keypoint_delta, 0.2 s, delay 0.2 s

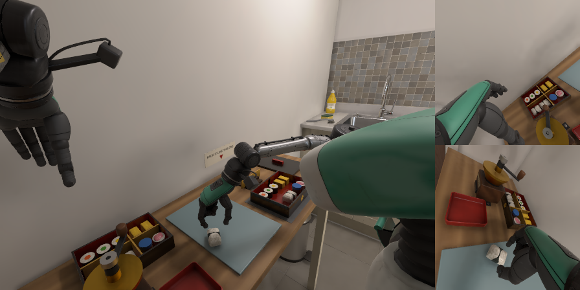R -25 416 484, 3 100 0, -99 3 -14, 28, tips 15 17 124, 15 77 125, 6 44 74, -10 40 66, -21 39 59. L -268 140 312, -1 100 0, 66 1 -75, 96, tips 15 12 123, 21 -106 124, 4 -106 125, -13 -107 122, -28 -104 102. Camera 488, -2 34 94, 100 5 0

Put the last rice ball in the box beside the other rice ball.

R493506495490502498499499498t500500500m500500500r500500499l501500499 L500499500
